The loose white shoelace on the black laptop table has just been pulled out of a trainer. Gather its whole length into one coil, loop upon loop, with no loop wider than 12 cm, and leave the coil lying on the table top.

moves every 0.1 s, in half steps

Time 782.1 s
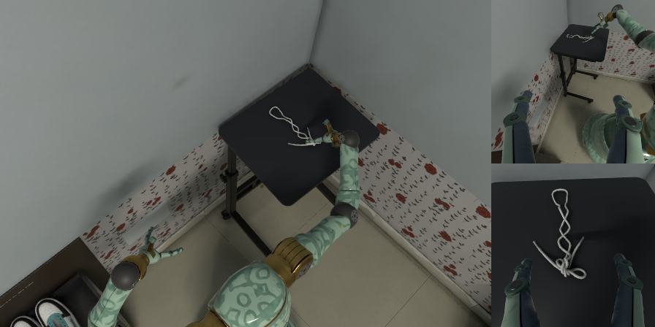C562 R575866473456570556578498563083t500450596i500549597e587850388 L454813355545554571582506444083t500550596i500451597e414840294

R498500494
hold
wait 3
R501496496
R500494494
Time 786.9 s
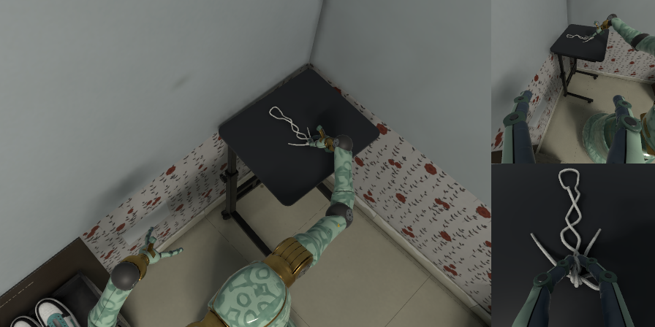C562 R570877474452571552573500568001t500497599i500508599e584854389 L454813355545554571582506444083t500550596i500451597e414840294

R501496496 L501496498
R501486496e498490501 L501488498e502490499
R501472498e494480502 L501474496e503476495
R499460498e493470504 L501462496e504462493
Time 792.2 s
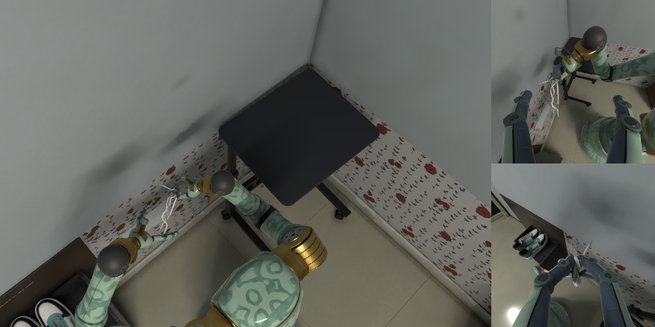C562 R457815392419558510512499599000t500498598i500508599e526843382 L453780355545554572582506444083t500550596i500451597e417806289

hold
hold
hold
hold
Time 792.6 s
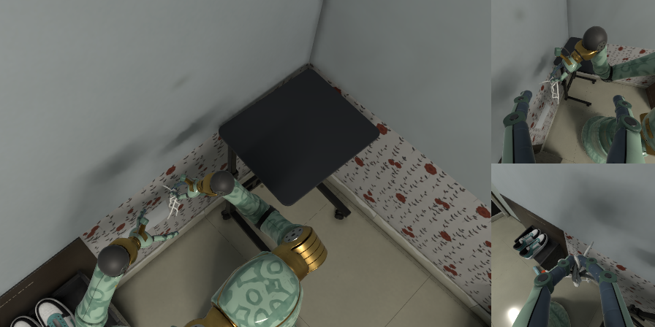C562 R457815392419558510512499599000t500498598i500508599e526843382 L454780355545554572583506444083t500550596i500451597e417806289

hold
R504500501
hold
hold
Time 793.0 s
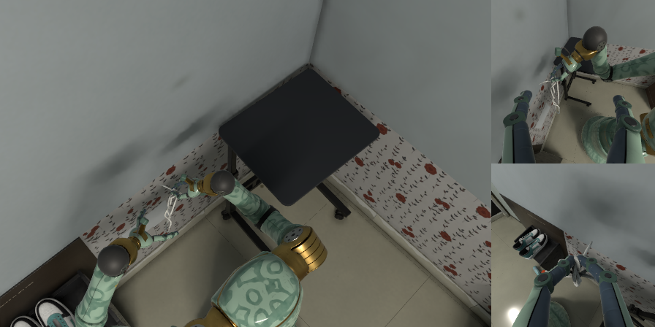C562 R457815392419557510512499599000t500498598i500508599e526843382 L454780355545554572582506444083t500550596i500451597e417806289

R502498499
hold
hold
L504498499499500498500
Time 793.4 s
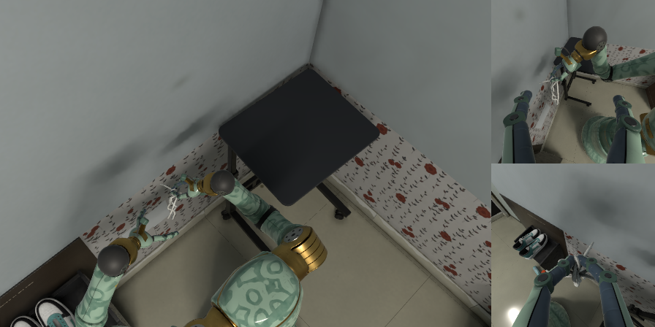C562 R457815392419558510512499599000t500498598i500508599e526843382 L454780355545554572582506444083t500550596i500451597e417806289

L510496499500502492500
L518494499499506482500
L526490496495510470500e502508501
L532484496493512456500e502508499
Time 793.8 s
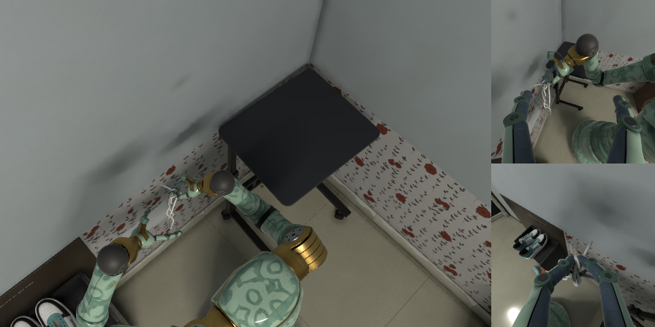C562 R457815392419557510512499599000t500498598i500508599e526843382 L457778355555548568580494440083t500550596i500451597e417807290

L536476495489514445500e503514503
L538466493486516433500e505518509
L534456490481518422500e507522508
L526446488475522411500e509524508
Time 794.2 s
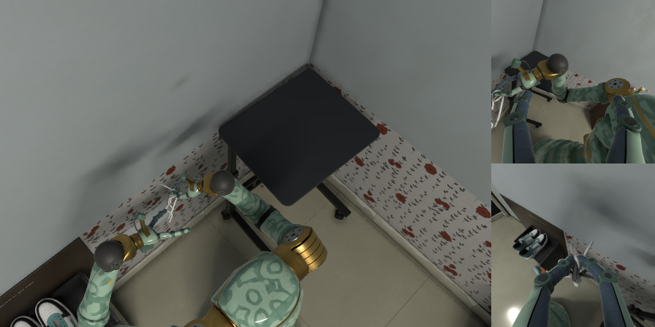C562 R457815392419558510512499599000t500498598i500508599e526843382 L465771353580521556559451435083t500550596i500451597e418810291

L512434490468524403500e509526508
L490428495459526393500e511528509
L467428502452530385500e513530509
L441434514446534378500e515532508
